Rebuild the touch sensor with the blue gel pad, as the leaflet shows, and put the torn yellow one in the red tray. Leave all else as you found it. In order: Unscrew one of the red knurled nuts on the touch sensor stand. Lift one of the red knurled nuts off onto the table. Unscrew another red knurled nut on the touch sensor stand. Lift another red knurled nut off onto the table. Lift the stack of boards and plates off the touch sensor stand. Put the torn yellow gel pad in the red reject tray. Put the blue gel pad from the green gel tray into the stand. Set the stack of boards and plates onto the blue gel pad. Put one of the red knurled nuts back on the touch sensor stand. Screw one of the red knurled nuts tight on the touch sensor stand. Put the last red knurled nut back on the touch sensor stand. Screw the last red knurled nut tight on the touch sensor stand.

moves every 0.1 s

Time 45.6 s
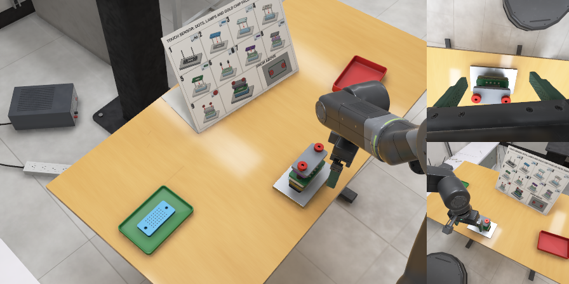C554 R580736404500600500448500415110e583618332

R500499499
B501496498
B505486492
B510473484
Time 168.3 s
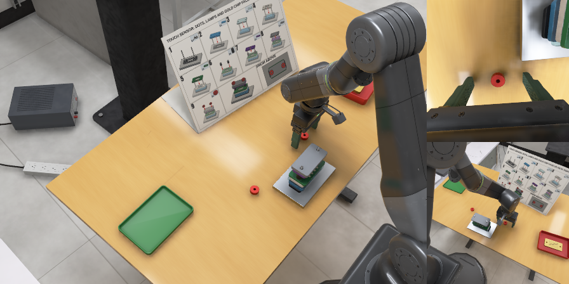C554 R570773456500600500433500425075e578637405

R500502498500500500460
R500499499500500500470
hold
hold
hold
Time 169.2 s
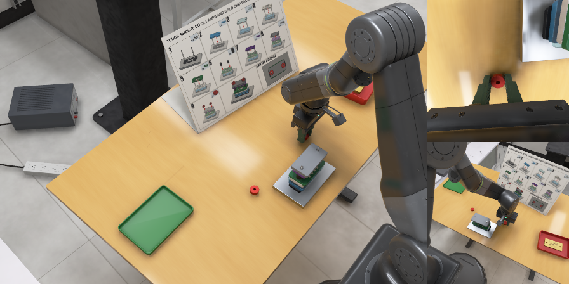C554 R570773456500600500433500425024e578637405

R500494499
R500485499
R500471498500498500500
R500455497500494500500
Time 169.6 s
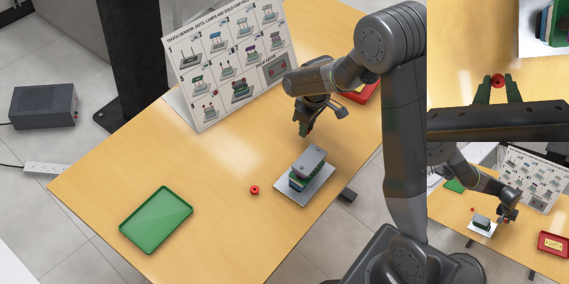C554 R570764455500600500435500424024e580633401

R501445493500485500500
R501444487500471500500
R501454482500459500500
R502469479499452500500
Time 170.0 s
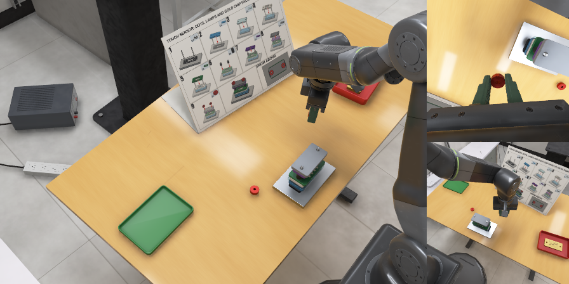C554 R571742449499600501480500402024e587622384

R502482478499449499500
R501492478500448500500
R502497478500448500500
R502499478500448500500
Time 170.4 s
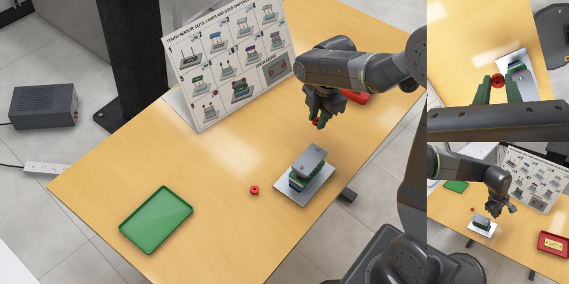C554 R571739440500600500557500418024e590618375

R502500478500447500500
R502500478500447500500
R502500478500449501500
R501502479500450501500
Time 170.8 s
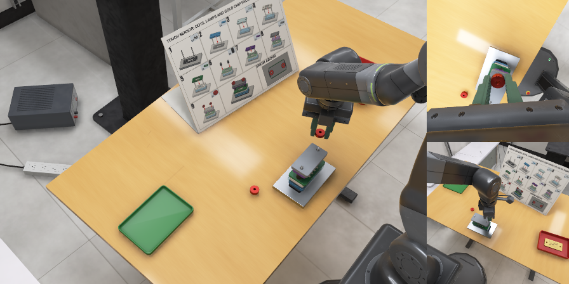C554 R572739430499600500599501483024e593615369

R501508483500461500500
R501514491500478500500
R500513497500491500500
R500507499
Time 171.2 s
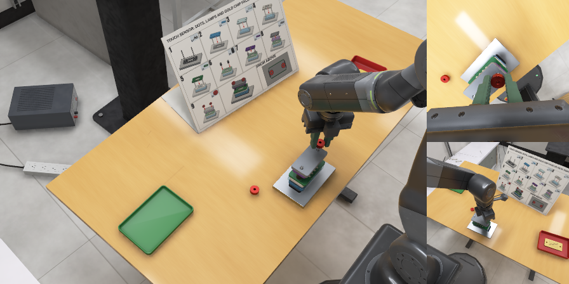C554 R572744427500600500599500514024e591615369

hold
hold
hold
R501500499
R501502499
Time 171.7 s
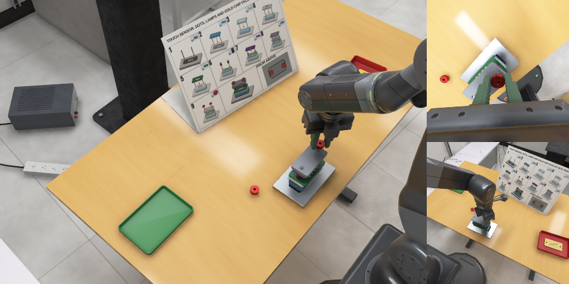C554 R572744427500600500599500513024e591616369

R500504499
R500505500
R500505500
R500505499
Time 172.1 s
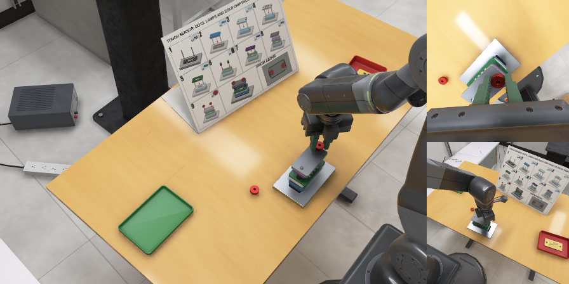C554 R572747427500600500599500513024e590616371

R500503499
R500501499
R500499499
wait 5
R500500499500524500500
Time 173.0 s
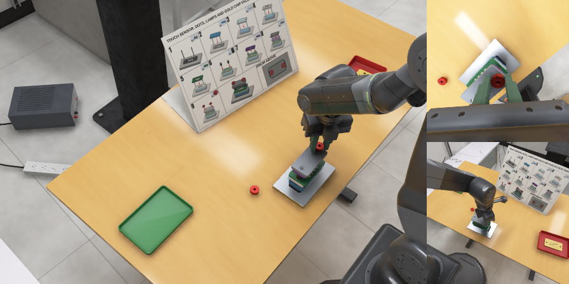C554 R572747427500600500599500513024e590616371

R500500499500549500500
R500500498500557500500
R500500498500558500500
R500500498500559500500
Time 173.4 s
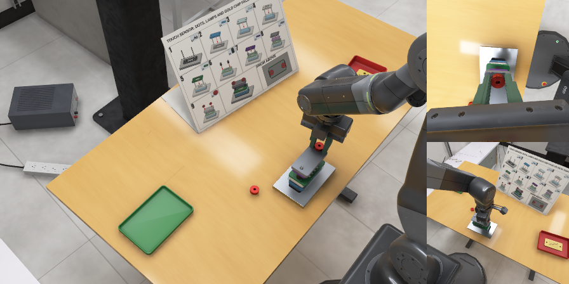C554 R572747427500600500578500437024e590616371

R500500498500558500500
R500500498500558500500
R500500498500558500500
R499500498500558500500
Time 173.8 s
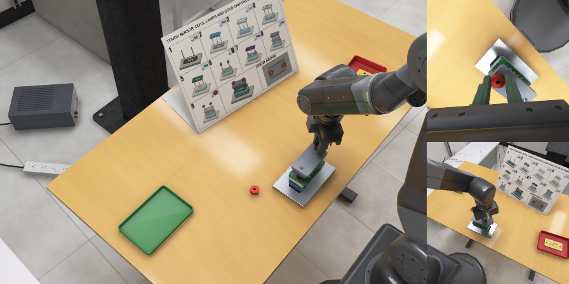C554 R572747427500600500499500400024e590616371

R499500498500558500500
R499500499500558500500
R499500499500558500500
R499500499500558500500
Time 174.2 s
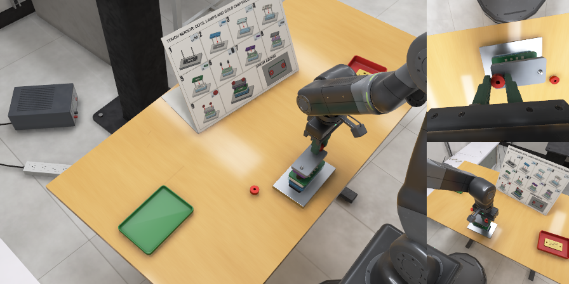C554 R572747427501600500421500438024e589617372

R499500499500558501500
R499500499500559501500
R499500499500559500500
R499500499500558500500
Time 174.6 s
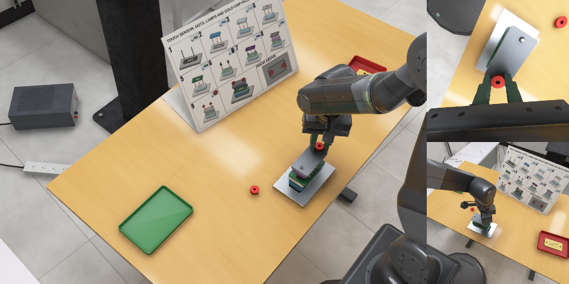C554 R572747427500600500401500512024e589617372

R499500499500558500500
R499500499500558500500
R500500499500558500500
R500500499500558500500
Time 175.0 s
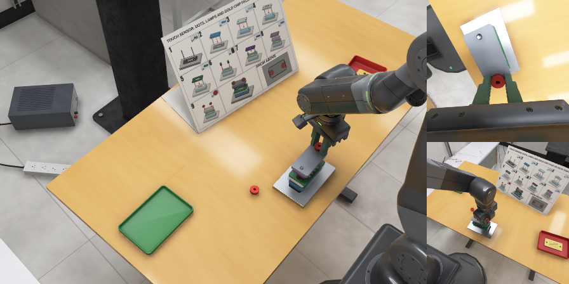C554 R572747427500600500457500590024e590617372

R500500499500558500500
R500500499500558500500
R500500499500554500500
R500500499500533500500
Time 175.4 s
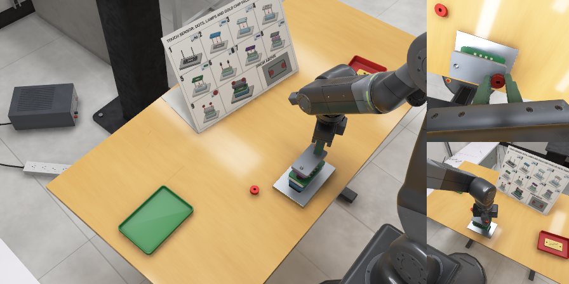C554 R572747427499600500542500591024e590617372

R500500499500511500500
R500500499500502500500
hold
R500500499500500500510
R500500499500500500508
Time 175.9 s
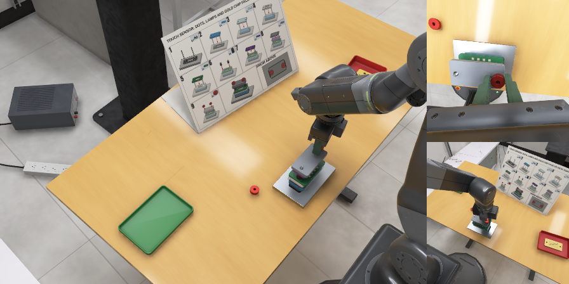C554 R572747427499600500551500586024e590617372

hold
hold
hold
hold
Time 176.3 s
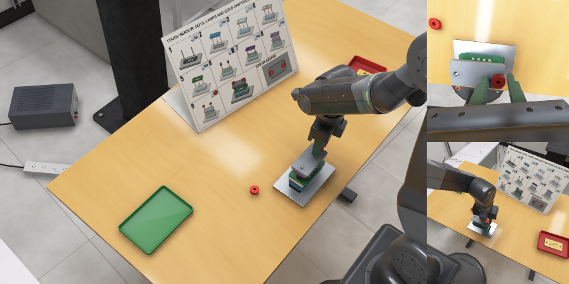C554 R572748427499600500551500586032e590617372

R500499500500496500500
R500499500500475500500
R500500499500453500500
R500500499500444500500
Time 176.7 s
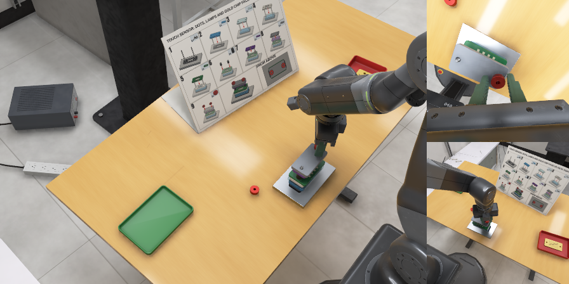C554 R572748427500600500504500600032e590617372

R500499499500442500500
R500499499500442500500
R501499499500442501500
R501500500500442501500
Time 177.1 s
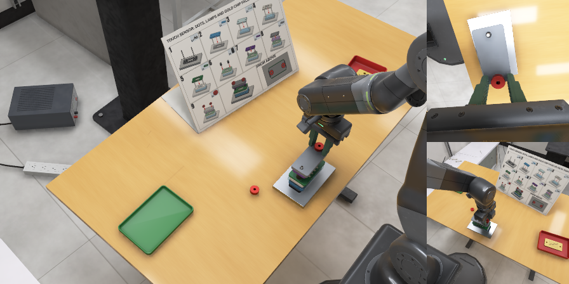C554 R572747427499600500425500566032e590616372

R500500500500442500500
R500499499500442500500
R500499499500442500500
R500500499500442500500
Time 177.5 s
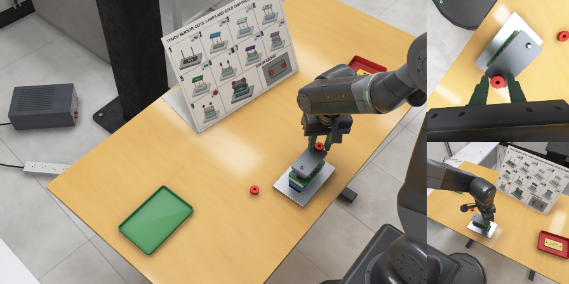C554 R572747427500600500402500482032e590616372

R500500500500442500500
R501499500500442500500
R501499499500442500500
R500499499500442500500
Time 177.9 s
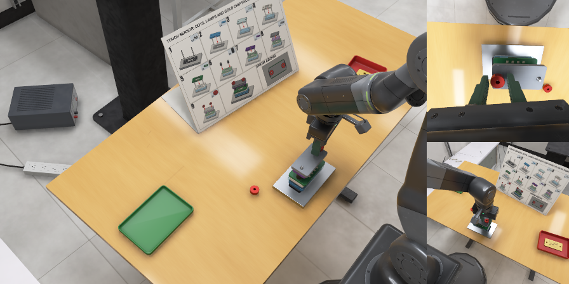C554 R572747427500600500452500412032e590617372

R500500499500442500500
R500500499500442500500
R500499500500442500500
R500499500500442501500
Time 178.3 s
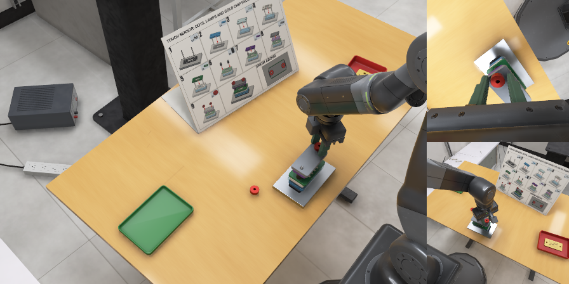C554 R572747427500600500539500408032e589617371

R501500499500442501500
R501500499500442500500
R500499500500442500500
R500499500500442500500
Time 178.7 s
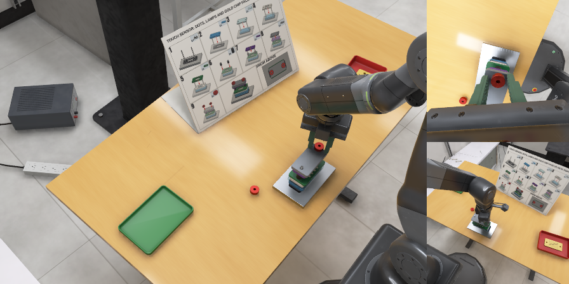C554 R572747427500600500596500473032e590617372

R500500499500446500500
R500500499500466501500
hold
hold
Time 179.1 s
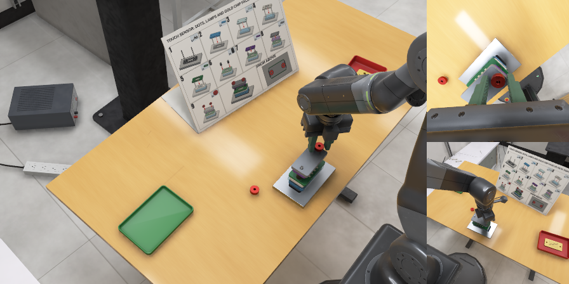C554 R572747427499600500599501514032e590617372

hold
R500499499500500500488
hold
hold
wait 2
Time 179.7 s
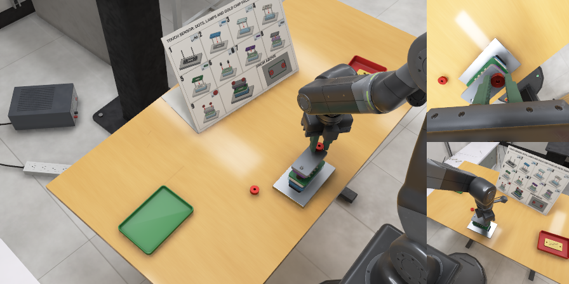C554 R572747427500600500599501514024e590616371

hold
R500500499501513500500
R500500499501537500496
R500500499500553500500
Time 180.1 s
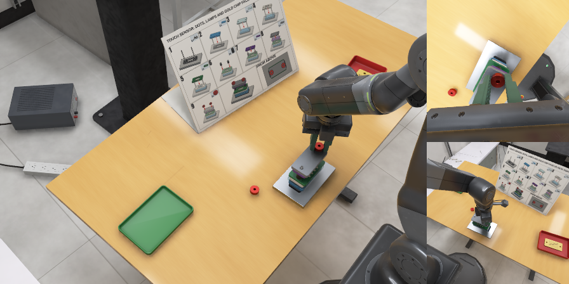C554 R572747427500600501597500477023e590616371

R500500499499558500500
R500500499500558500500
R500500500500558500500
R501500499500558500500
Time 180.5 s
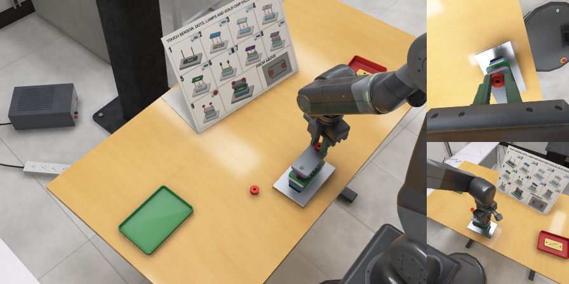C554 R572747427500600500542500409023e590616371

R501500499500558500500
R501500499500558500500
R501500499500558500500
R501500499500558500500
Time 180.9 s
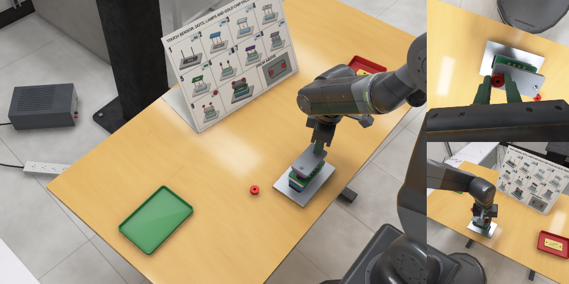C554 R572747427500600500456500410023e590616371

R501500498500559500500
R501500498500559500500
R501500498499558500500
R501500498499558500500
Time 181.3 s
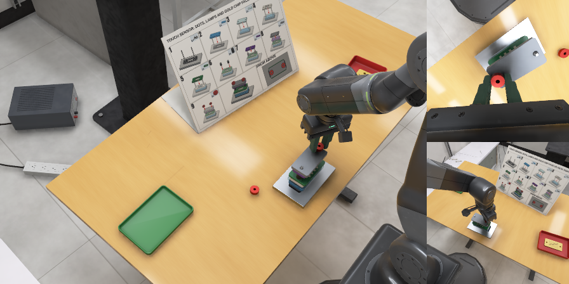C554 R572747427500600500402500479023e590616371

R500500498500558500500
R500500498500558500500
R500500498500558500500
R500500498500558500500
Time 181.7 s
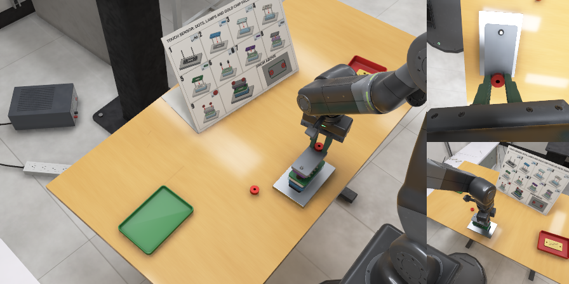C554 R572747427500600500422500563023e590617372

R500500498500558500500
R499500498500558500500
R499500498500558500500
R499500499500558500500
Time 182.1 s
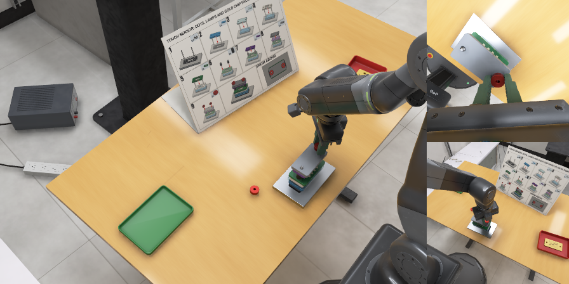C554 R572747427500600500500500600023e590617372

R499500499500559500500
R499500499500545500500
R499500499500521500500
hold
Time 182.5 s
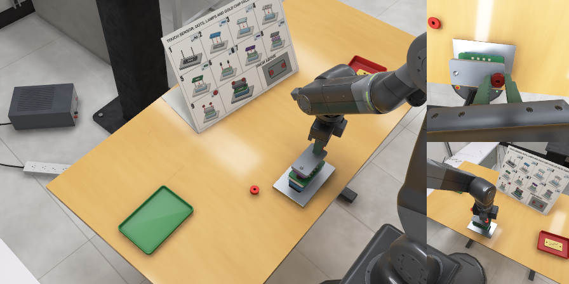C554 R572747427500600500551500586023e590617372

hold
R499500499500500500510
hold
hold
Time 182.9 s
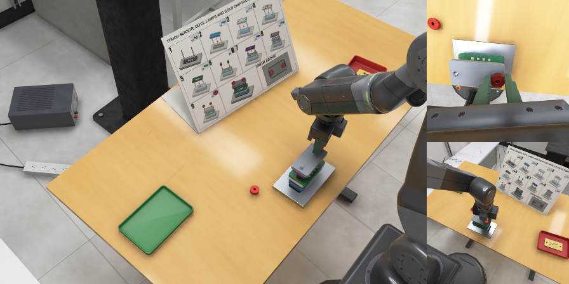C554 R572747427500600500551500586023e589617372

hold
hold
hold
R500499500501495500500
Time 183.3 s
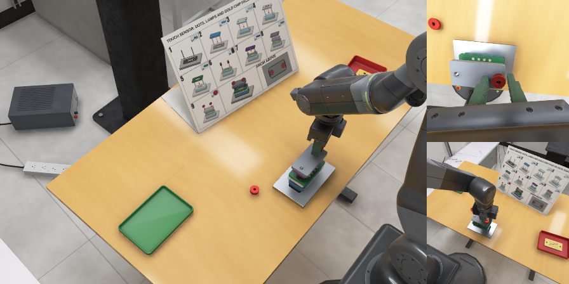C554 R572747427500600500550500587033e589617372

R500499500500475500500
R501500499500453500500
R501500499500443501500
R500499499500442501500
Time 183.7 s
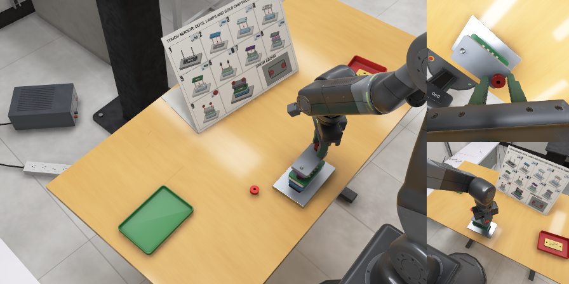C554 R572747427500600500482500598033e590617371

R500499500500442500500
R500500500500442500500
R500500499500442500500
R501500499500442500500
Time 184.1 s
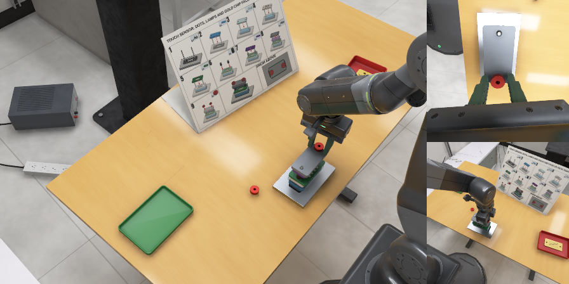C554 R572747427500600500412500547033e590617372

R501500499500442500500
R500500499500442500500
R500499499500442500500
R500499500500442500500
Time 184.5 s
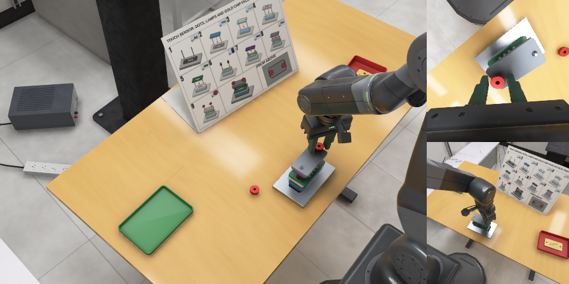C554 R572747427500600500408500461033e590616371

R500499500500442500500
R500500499500442500500
R500500499500442500500
R500500499500442500500
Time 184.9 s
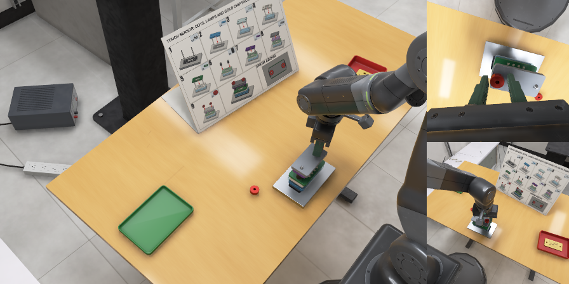C554 R572748427500600500473500404033e590617372

R500499500500442500500
R501499500500442500500
R501500499501442500500
R500500499501442500500
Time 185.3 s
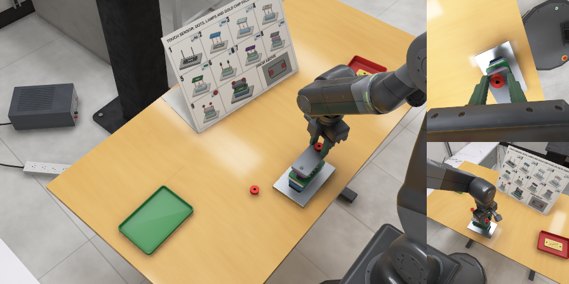C554 R572748427500600500558500419033e590617372

R500499499500442500500
R500499500500442500500
R500500500500442500500
R500500499500446500500
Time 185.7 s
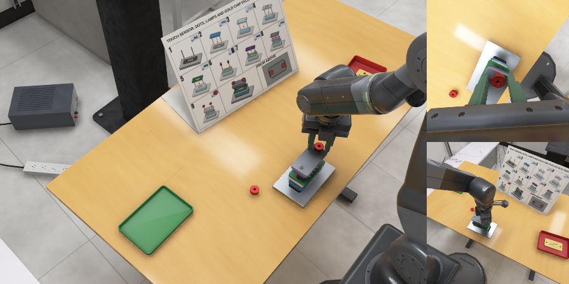C554 R572748427500600500600500494033e589617372

R501500499500466500500
hold
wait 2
R500499499500500500488
hold
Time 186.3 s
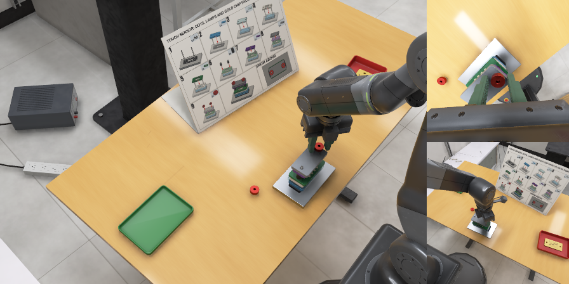C554 R572747427500600500599500514033e590617371

hold
R500500500
hold
hold
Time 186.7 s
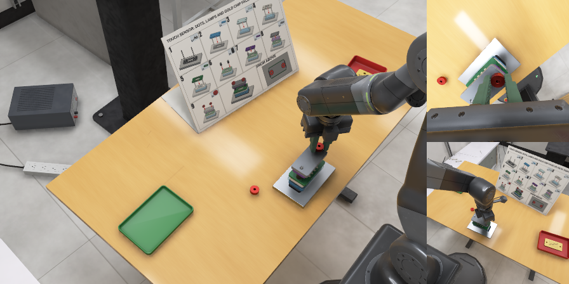C554 R572747427500600500599500514023e589617372

R500500500500514500500
R500500500500537500496
R500500500500553500500
R500500500500558500500
